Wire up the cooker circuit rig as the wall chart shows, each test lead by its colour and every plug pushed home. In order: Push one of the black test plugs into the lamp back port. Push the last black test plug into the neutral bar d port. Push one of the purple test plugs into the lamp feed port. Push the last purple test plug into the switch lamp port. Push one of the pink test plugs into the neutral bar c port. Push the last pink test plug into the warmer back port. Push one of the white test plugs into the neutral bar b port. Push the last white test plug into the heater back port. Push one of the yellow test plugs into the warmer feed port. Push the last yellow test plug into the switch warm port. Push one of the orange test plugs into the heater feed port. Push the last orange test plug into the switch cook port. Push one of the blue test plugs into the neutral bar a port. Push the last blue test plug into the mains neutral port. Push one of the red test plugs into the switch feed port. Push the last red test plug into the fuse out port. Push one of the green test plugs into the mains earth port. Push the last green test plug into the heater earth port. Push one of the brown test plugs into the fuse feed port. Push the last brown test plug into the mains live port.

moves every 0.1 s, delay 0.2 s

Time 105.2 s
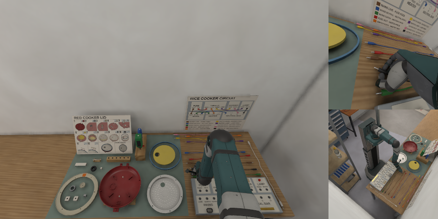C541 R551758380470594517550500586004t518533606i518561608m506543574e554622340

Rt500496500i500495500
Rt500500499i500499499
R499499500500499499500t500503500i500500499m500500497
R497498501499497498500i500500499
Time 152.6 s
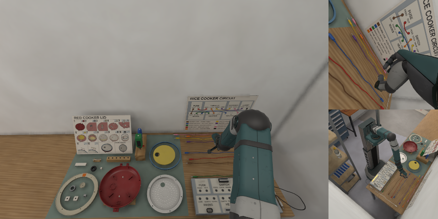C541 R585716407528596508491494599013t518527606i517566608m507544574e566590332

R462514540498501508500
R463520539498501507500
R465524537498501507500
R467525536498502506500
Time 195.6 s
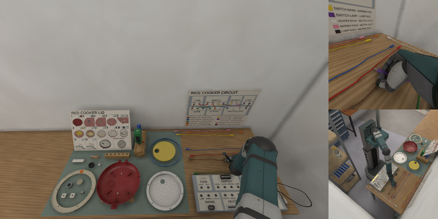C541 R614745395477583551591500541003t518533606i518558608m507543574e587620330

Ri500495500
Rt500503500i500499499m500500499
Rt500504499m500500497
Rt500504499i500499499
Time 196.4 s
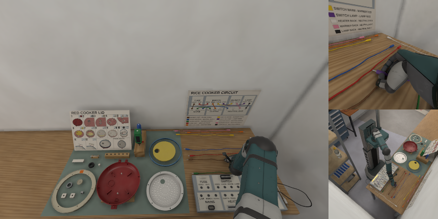C541 R614745395477583551591500541002t518532606i519554608m507544571e587620330

R499501499507505503500
R499501499509506504500
R500502499509506504500
R500501500508505503500
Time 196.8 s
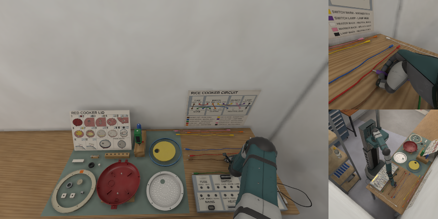C541 R613745396477579558593500537002t518532606i519554608m507543569e587622330

R500501500505503502500
hold
hold
Rt500504499i501496498
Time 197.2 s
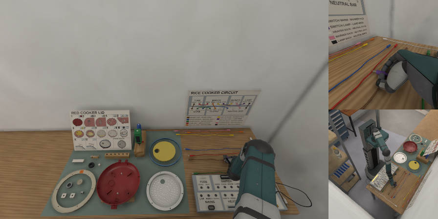C541 R613745396478572566595501531002t518532606i519554608m507544569e587625330

Rt501507497i502492496m500500499
Rt501512494i503488493m500500498
Rt501515492i503484490m500500497
Rt501518490i503482488m500500497
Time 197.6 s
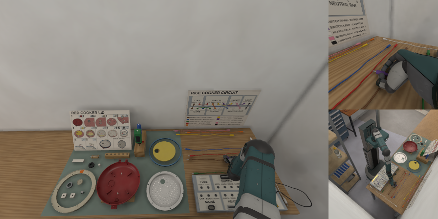C541 R613745396478572566595500531001t518533607i520555609m507544568e587625330

Rt502520488i505480485m500500497
Rt502522486i505479483
Rm500501498
Ri505478483
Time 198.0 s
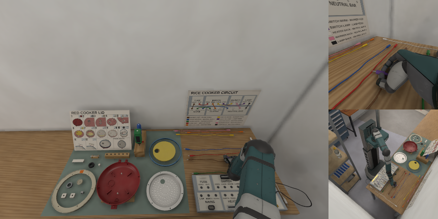C541 R613745396478572566595500531000t518534607i519555609m507544565e587625330

hold
hold
R500499500
R500491499500499498500
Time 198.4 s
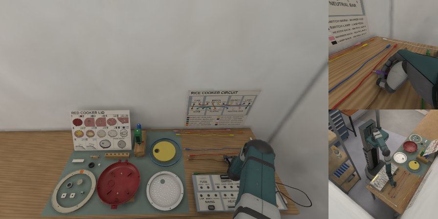C541 R613745396478572566595501531001t518534607i519555610m507545563e587625330

R500481497499498496500t502521487i505479484m500500499
R500473492497495492500t502517490i504482487m500501498
R499469488494492488500t501513493i503486491
R498468487493490486500t501512493
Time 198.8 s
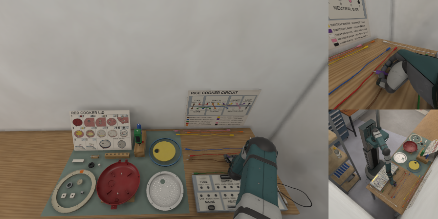C541 R614739394480575564594495535001t518534607i518554610m507545562e588618329

R498468487493489485500t501514491i503485489
R498468486493490485500t502517490i504483487m500500501
R498468486492490485500t502518489i504481486
R498468486492490485500t502520487i504479484
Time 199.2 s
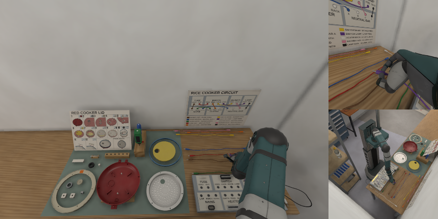C541 R614726387489584553585481549001t518534607i519554610m507546562e588602327

R498468486493490485500t502522485i505478482
R498468485493490486500
R498468486492490486500
R498470486492490486500
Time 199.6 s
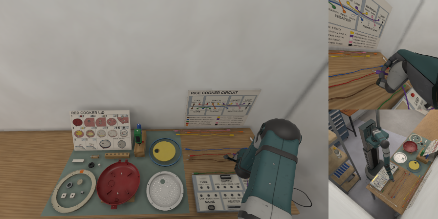C541 R613712381501590543571470563001t518534607i519554610m507546562e586588323

R498473486492490485500
R498479486492490485500
R498485485492490485500
R498492485492490486500t502518488i504481485
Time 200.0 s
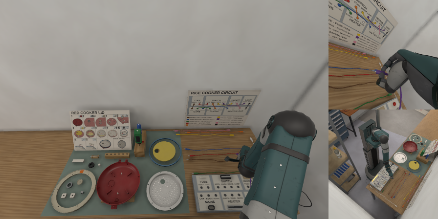C541 R613701374515593533554464576001t518534607i519555610m507546562e584576317

R498498485492490486500t501514492i503484489m500500499
R498503486493490485500t501511494i503487491
R498506485493490485500
R498507485492491486500
